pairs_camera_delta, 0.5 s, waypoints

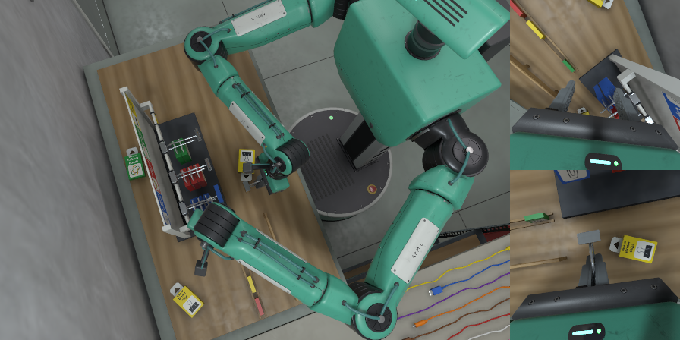R 12 40 1088, -37 35 86, -35 -91 22, 3. L -112 156 931, -17 22 96, -88 -47 -4, 68. Base. Camera 2051, 1 -24 -97

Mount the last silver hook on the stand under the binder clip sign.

R: position x=-82 y=-123 z=-1 rotation rx=+0.1 ry=+0.0 rz=+0.0 grip=-3 | L: position x=-26 y=+132 z=+46 rotation rx=+10.0 ry=-6.8 rz=-36.8 | base forward=+0 left=+0 turn_left=+0.0
